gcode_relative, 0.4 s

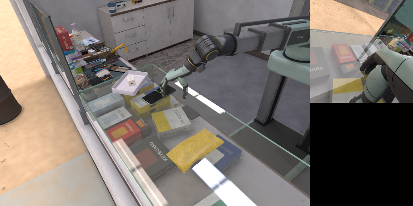R 770 -131 82, 8 3 -100, 65 -76 3, 69, tips 15 5 125, 21 89 126, 4 89 125, -13 89 122. Camera 1183 425 591, -39 -68 -62, -83 55 -9

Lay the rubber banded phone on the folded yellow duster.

G91 G1 X-4.6 Y-63.0 Z-5.6 A1.2 B-1.1 C-16.0 S93.5
M100 (thumb) -0.1 -9.0 -0.4
M100 (index) 0.1 8.9 -0.4
M100 (middle) 0.0 9.1 0.1
M100 (ring) 0.0 9.1 0.1
